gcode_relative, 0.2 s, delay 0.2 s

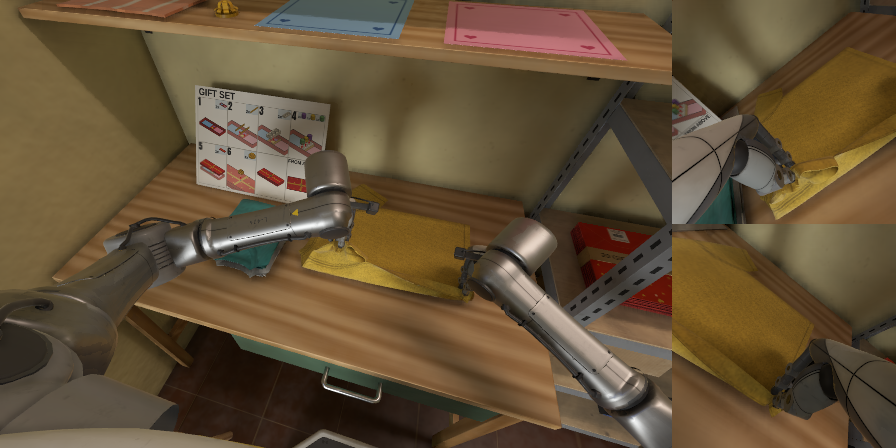R 551 -171 48, -27 0 -96, 96 0 -27, 0, tips 17 43 135, 26 54 136, 6 55 135, -11 51 132. L 561 131 105, -28 0 -96, -96 0 28, 0, tips 17 -44 134, 25 -57 136, 6 -54 135, -11 -51 132. Base. Head 16 49. Camera 131 22 671, 63 18 -75, 28 -96 0

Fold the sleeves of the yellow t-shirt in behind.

T1 G91 G1 X1.9 Y0.5 Z-1.0 A-0.1 B1.6 C0.0 S0.5
T2 G91 G1 X9.8 Y0.0 Z-2.4 A0.1 B1.7 C0.0 S0.0
